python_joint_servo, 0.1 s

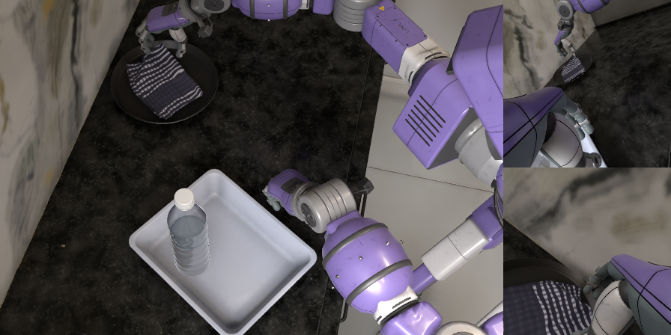R joints -42 82 72 65 81 -46 10, 393 -755 82, 6 -6 -100, 76 -65 9, 57, tips 15 11 124, 21 83 125, 4 83 125, -12 81 122. L joints 124 -2 -86 90 93 -57 8, 381 -240 134, -10 0 -99, -7 100 0, 28, tips 15 -25 124, 21 -68 126, 4 -68 126, -13 -69 121. Torso joints 349. Camera 793 238 1259, -29 -45 -85, -85 53 2
right.servo_j([-0.727, 1.431, 1.264, 1.126, 1.422, -0.808, 0.182])
right.gripper.move(0.057)
right.move_thumb(0.015, 0.011, 0.124)
right.move_index(0.021, 0.083, 0.125)
right.move_middle(0.004, 0.083, 0.125)
right.move_ring(-0.012, 0.081, 0.122)
left.servo_j([2.169, -0.030, -1.502, 1.578, 1.628, -0.989, 0.140])
left.gripper.move(0.028)
left.move_thumb(0.015, -0.025, 0.124)
left.move_index(0.021, -0.068, 0.126)
left.move_middle(0.004, -0.068, 0.126)
left.move_ring(-0.013, -0.069, 0.121)
torso.move(0.349)

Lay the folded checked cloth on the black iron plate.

right.servo_j([-0.714, 1.392, 1.287, 1.168, 1.391, -0.822, 0.181])
right.gripper.move(0.063)
right.move_thumb(0.015, 0.008, 0.124)
right.move_index(0.021, 0.086, 0.125)
right.move_middle(0.004, 0.086, 0.125)
right.move_ring(-0.012, 0.087, 0.121)
left.move_thumb(0.015, -0.024, 0.124)
